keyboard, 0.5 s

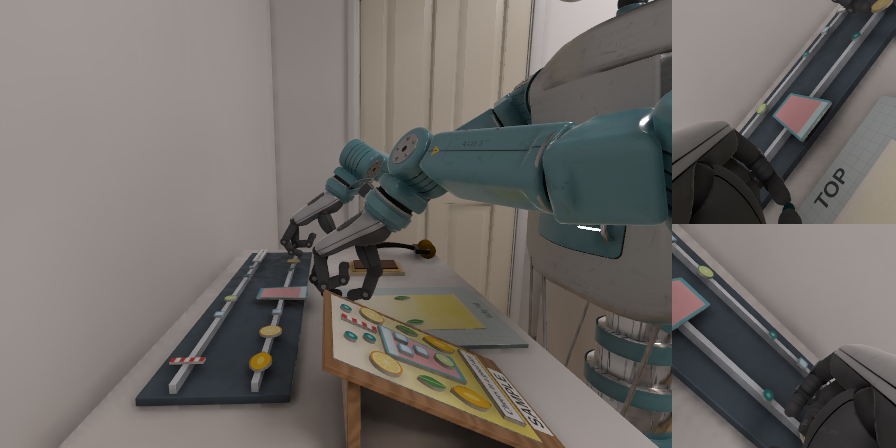R -53 195 711, 0 100 0, -100 0 -2, 17, tips 17 24 107, 17 70 107, 6 43 74. L 8 199 484, -1 100 0, 98 0 -22, 1, tips 18 -34 107, 19 -56 108, 6 -44 63. Base. Camera 234, 0 17 99, 100 1 0

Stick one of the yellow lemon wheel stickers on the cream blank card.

R> a36 f6 w36 L> d27 f14 w10 e3 x1
